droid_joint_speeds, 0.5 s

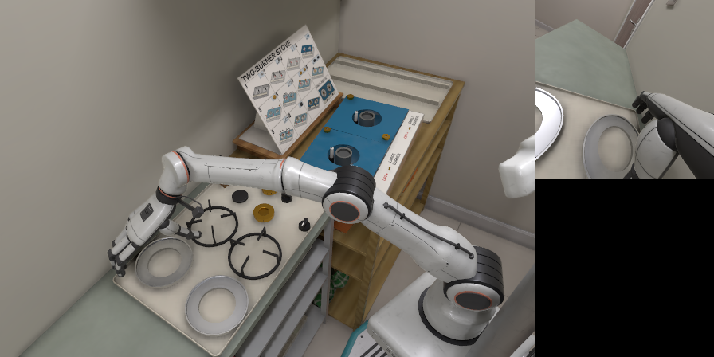R joints -35 50 48 13 71 -80, 631 546 47, 0 1 -100, 9 100 1, 136, tips 21 -46 157, 27 176 152, 6 169 156, -20 151 158, -41 127 149. Torso joints 353. Base. Camera -77 595 942, 60 -36 -71, -58 -81 -8

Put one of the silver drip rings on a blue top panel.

[0.00, 0.01, 0.02, 0.02, -0.03, -0.01, 0.00, 0.003, 0.015, 0.011, 0.003, -0.017, 0.019, 0.000, -0.015, 0.019, 0.003, -0.003, 0.013, 0.008, 0.008, -0.002, 0.000, 0.000, 0.000, 0.000]
